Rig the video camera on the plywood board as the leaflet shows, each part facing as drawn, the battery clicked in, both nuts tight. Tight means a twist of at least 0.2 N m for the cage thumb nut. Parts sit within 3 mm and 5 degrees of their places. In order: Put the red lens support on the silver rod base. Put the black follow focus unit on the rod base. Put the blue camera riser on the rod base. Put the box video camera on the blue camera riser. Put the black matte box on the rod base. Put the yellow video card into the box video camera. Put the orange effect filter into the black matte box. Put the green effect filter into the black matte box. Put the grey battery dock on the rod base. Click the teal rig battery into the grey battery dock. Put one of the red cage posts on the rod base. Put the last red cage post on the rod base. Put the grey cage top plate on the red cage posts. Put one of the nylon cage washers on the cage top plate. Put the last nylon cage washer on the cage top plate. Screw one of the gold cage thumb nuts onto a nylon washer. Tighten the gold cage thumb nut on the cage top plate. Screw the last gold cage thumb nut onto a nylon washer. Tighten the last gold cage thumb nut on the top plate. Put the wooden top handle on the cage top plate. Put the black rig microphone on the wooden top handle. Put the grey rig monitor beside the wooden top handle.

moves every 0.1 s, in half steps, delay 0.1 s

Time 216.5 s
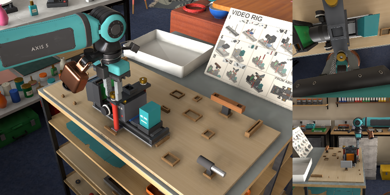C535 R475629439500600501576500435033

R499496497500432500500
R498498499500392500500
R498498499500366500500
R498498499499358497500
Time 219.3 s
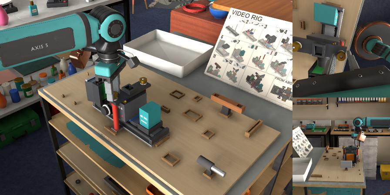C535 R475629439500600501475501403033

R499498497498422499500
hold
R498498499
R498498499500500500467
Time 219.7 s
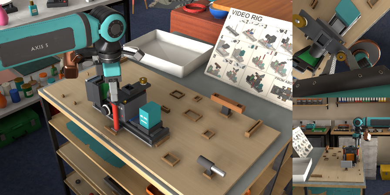C535 R475629439501600500519500402033

hold
hold
R499498497500500500500
R499498497500524500500
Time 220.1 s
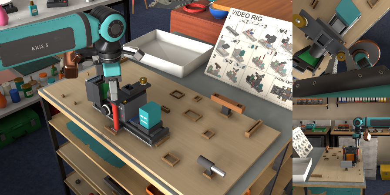C535 R475629439500600500519500402023

R499498497500566500500
R498498499500608500500
R498498499502634501500
R498498499502642501500
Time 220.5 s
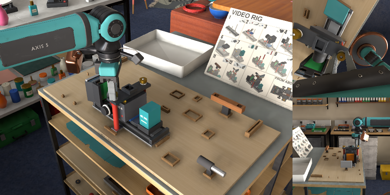C535 R475629439500600500483500401023

R499498497502644501500
R499498497502644501500
R499498497502644501500
R499498497502646501500
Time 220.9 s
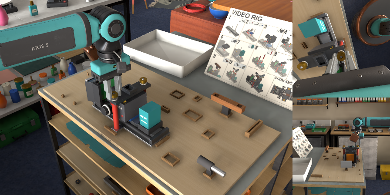C535 R475629439500600500412500452023

R499498497502646501500
R498498499502646501500
R498498499500644500500
R498498499500644500500
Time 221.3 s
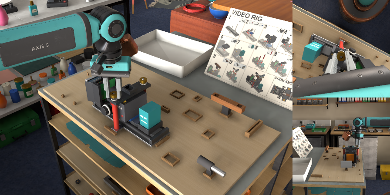C535 R475629439500600500402500520023

R499498497500644500500
R499498497500644500500
R499498497500644500500
R499498497500644500500
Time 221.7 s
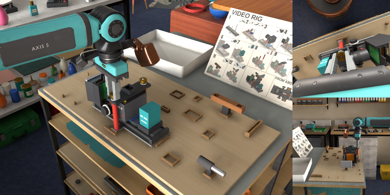C535 R475629439500600500455500589023

R499498497500646500500
R498498499500646500500
R498498499500646500500
R498498499500644500500
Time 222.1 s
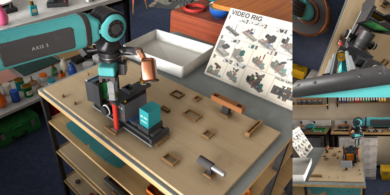C535 R475629439500600500524500597023

R499498497502644501500
R499498497502644501500
R499498497500644500500
R499498497500644500500
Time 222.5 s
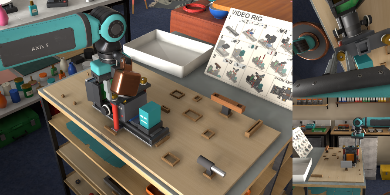C535 R475629439500600500591500542023

R498498499500644500500
R498498499500646500500
R498498499502646501500
R499498497502622501500
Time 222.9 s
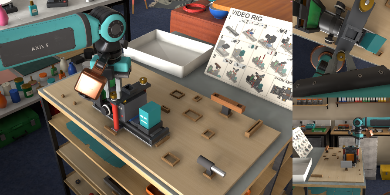C535 R475629439500600500593500464023

R499498497502578501500
hold
hold
hold
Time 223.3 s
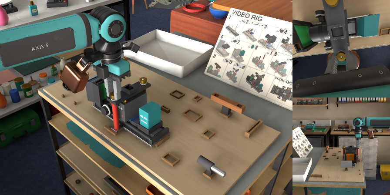C535 R475629439500600500576500434023

hold
R498498499500500500510
hold
hold
hold
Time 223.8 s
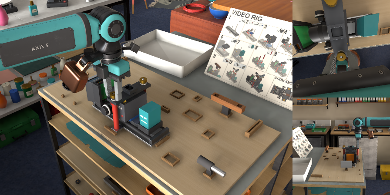C535 R475629439500600500575500434033

R499498497500492500500
R499498497500456500500
R499498497500414500500
R498498499500378500500
R498498499501364498500
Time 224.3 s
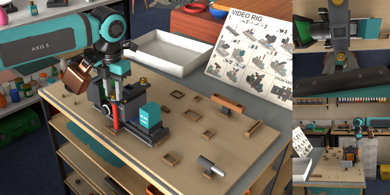C535 R475629439500600500586500449033

R498498499501360498500
R498498499501358498500
R498498499498358499500
R498498499498358499500
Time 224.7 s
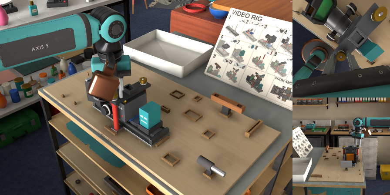C535 R475629439500600501598500522033

R498498499499358497500
R496498498501358498500
R496498498501358498500
R498498499500358500500
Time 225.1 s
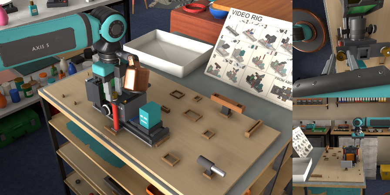C535 R475629439500600500553500585033

R499498497500360500500
R499498497500360500500
R499498497501360498500
R498498499501358498500
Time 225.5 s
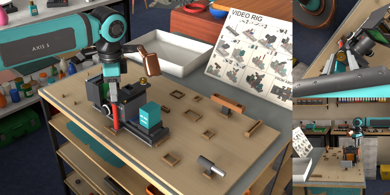C535 R475629439500600500468500595033

R498498499501358498500
R498498499500358500500
R499498497500358500500
R499498497500358500500
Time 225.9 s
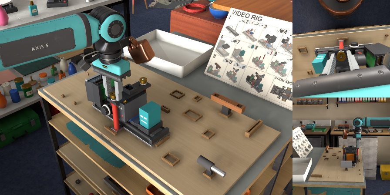C535 R475629439501600500415500553033

R499498497500358500500
R498496499500360500500
R498496499500360500500
R498498499500360500500
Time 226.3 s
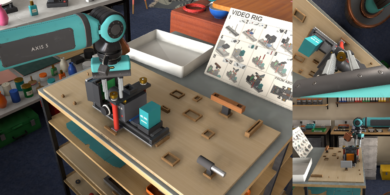C535 R475629439501600500403501477033

R498498499500358500500
R498498499500358500500
R498498499500358500500
R498498499498366499500
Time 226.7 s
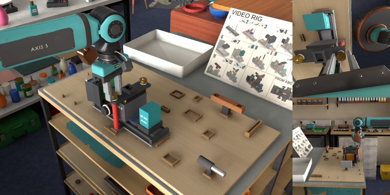C535 R475629439501600501447501415033

R499498497498402499500
hold
R498498499500480500500
R498498499500496500467
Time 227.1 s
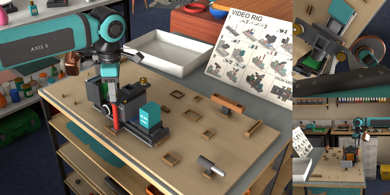C535 R475629439501600501505501400033

hold
hold
R498498499500500500500
R498498499500506500500
R498498499500544500500
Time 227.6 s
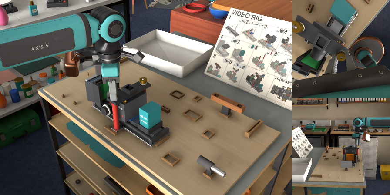C535 R475629439501600501507501400023

R499498497500586500500
R499498497502622501500
R499498497502636501500
R498498499502640501500
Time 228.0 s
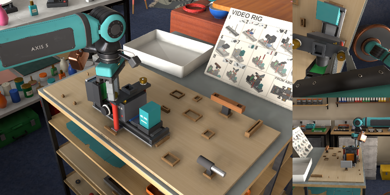C535 R475629439501600500463501407023

R498498499502640501500
R498498499502640501500
R498498499502642501500
R498498499502642501500
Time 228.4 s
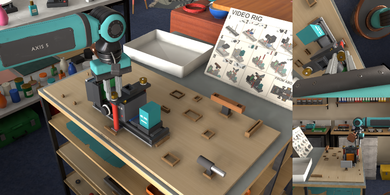C535 R475629439501600500408500460023

R498498499502642501500
R498498499502640501500
R498498499502640501500
R498498499502642501500
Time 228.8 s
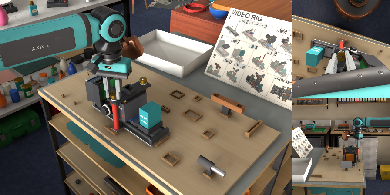C535 R475629439500600500407500537023

R498498499503642499500
R498498499503642499500
R498498499502642501500
R499498497502642501500
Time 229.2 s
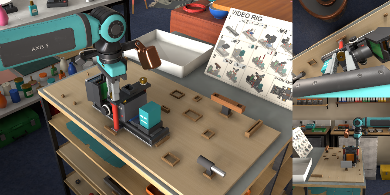C535 R475629439500600500460500592023

R499498497502642501500
R499498497502640501500
R499498497500640500500
R498498499500640500500
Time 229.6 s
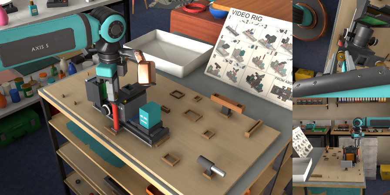C535 R475629439500600500537500593023

R498498499500642500500
R499498497502642501500
R499498497502642501500
R499498497502642501500
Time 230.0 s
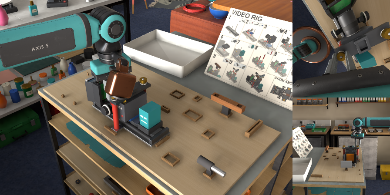C535 R475629439500600500592500540023

R499498497502642501500
R499498497502642501500
R499498497502634501500
R499498497502598501500
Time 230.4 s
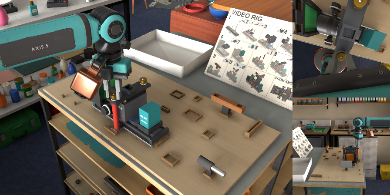C535 R475629439501600500593500463023

hold
hold
hold
hold
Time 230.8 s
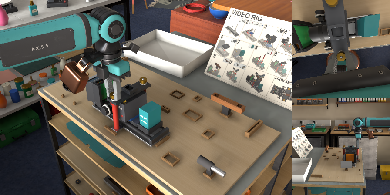C535 R475629439501600500576500435023

hold
R498498499500500500510
hold
R498498499
hold
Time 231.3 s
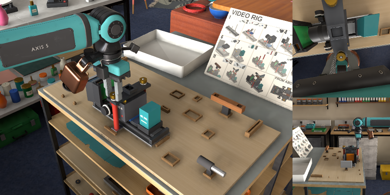C535 R475629439501600500576500435033

R499498497502476501500
R498498499500434500500
R498498499500394500500
R498498499500368500500
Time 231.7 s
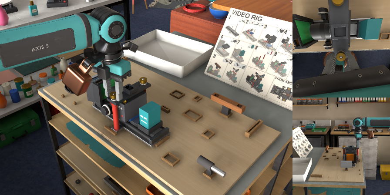C535 R475629439500600500586500449033

R498498499500360500500
R499498497501358498500
R498498499499358497500
R498498499499358497500
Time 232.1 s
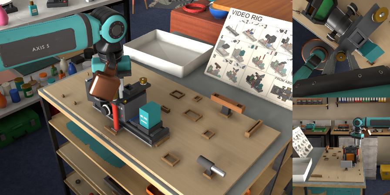C535 R475629439500600501597500523033

R498498499499360497500
R498498499501360498500
R497498496500360500500
R497498496500358500500
